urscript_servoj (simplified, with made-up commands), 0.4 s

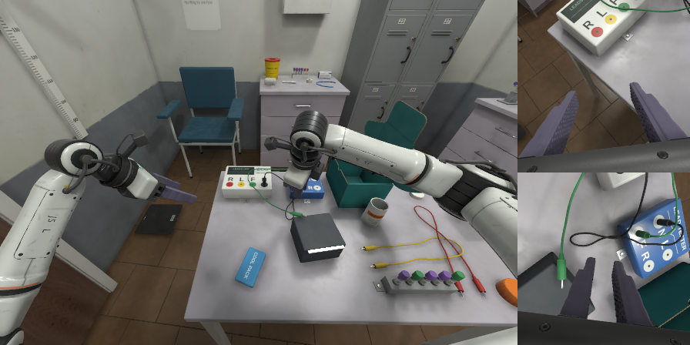R joints 67 43 -65 107 -123 104 12, 512 -253 135, 26 -20 -94, 62 -71 32, 24. L joints 45 20 -26 94 -126 91 -18, 580 91 153, 34 -48 -81, -82 -57 0, 70. Torso joints 375. Base. Camera 152 -22 553, 74 -20 -65, -26 -96 0
right: servoj([1.1736, 0.7554, -1.1283, 1.8639, -2.1511, 1.8194, 0.2062])
right: rq_move(208)
left: servoj([0.7850, 0.3538, -0.4597, 1.6425, -2.2077, 1.5880, -0.3198])
left: rq_move(115)
set_torso([0.375])
set_base([0.000, 0.000, 0.0000])

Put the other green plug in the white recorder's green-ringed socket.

right: servoj([1.4974, 0.4423, -1.5138, 1.4280, -1.7542, 2.0111, 0.0037])
left: servoj([0.7854, 0.3535, -0.4586, 1.6414, -2.2062, 1.5885, -0.3209])
set_base([0.000, 0.000, -0.0002])
